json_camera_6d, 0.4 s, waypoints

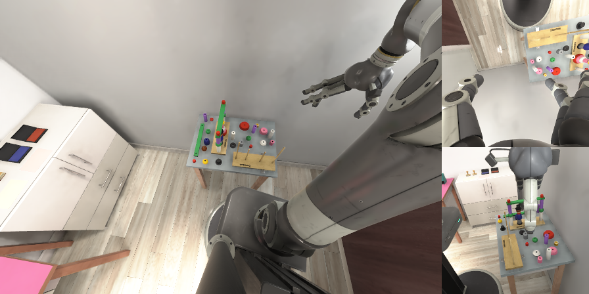R 446 -151 563, -1 50 87, -93 -31 17, 130, tips 0 -79 176, 30 125 157, 0 75 178, -30 125 157. Camera 870, 0 -48 -88
{"arm": {"position": [0.446, -0.151, 0.563], "rotation": [-0.356, 0.807, -0.470, -0.934, -0.312, 0.172], "gripper": 0.130, "thumb": [0.000, -0.079, 0.176], "index": [0.030, 0.125, 0.157], "middle": [0.000, 0.075, 0.178], "ring": [-0.030, 0.125, 0.157]}}

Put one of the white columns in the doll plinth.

{"arm": {"position": [0.419, -0.175, 0.609], "rotation": [-0.508, 0.690, -0.516, -0.860, -0.447, 0.248], "gripper": 0.103, "thumb": [0.000, -0.068, 0.176], "index": [0.030, 0.124, 0.157], "middle": [0.000, 0.056, 0.178], "ring": [-0.030, 0.124, 0.157]}}
